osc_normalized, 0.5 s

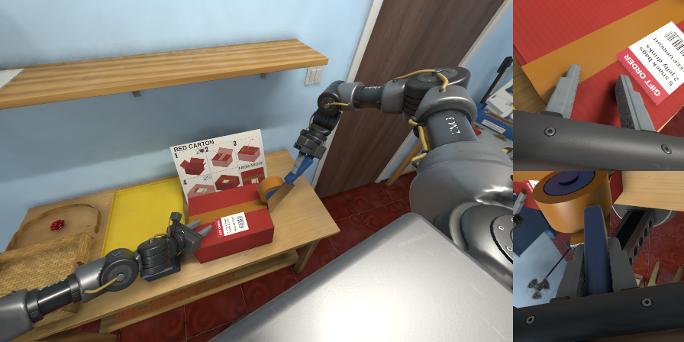R 467 -393 297, -22 60 -77, -16 -80 -58, 22. L 501 -18 159, 45 -67 -60, -83 -56 0, 40. Base. Head -28 48. Camera 117 -39 824, 59 -31 -74, -47 -88 0

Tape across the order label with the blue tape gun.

[-0.099, -0.219, -0.047, -0.010, -0.095, -0.030, 1.00, 0.000, 0.000, 0.000, 0.000, 0.000, 0.000, 0.28, 0.000, 0.000, 0.001, 0.000, 0.000]
